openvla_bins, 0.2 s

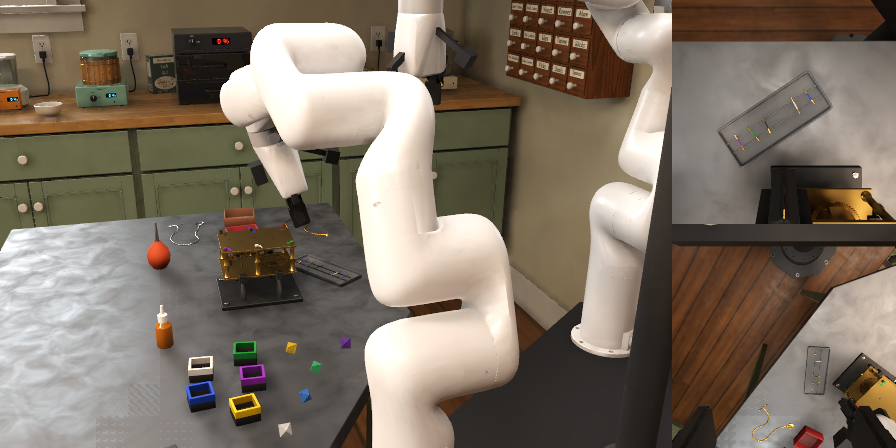R 143 -216 1229, 1 94 34, -65 27 -71, 89. L -70 -21 1300, 29 87 40, 24 34 -91, 1. Camera 561, -1 -94 -35

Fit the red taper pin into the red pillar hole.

128 128 128 128 128 128 255 126 129 128 128 128 128 0
